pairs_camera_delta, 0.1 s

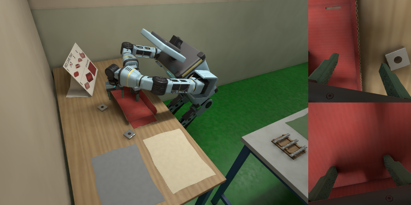R -153 -48 1426, -6 77 63, -48 -58 66, 89. L -264 -38 1274, -1 77 64, -98 13 -17, 78. Base. Camera 1688, 6 -77 -63

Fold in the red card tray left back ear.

R: position x=-2 y=+10 z=+8 rotation rx=+0.1 ry=+0.3 rz=+0.0 grip=+1 | L: position x=+4 y=+10 z=-15 rotation rx=+0.2 ry=+4.5 rz=+4.0 grip=+2 | base forward=+0 left=+0 turn_left=+0.0
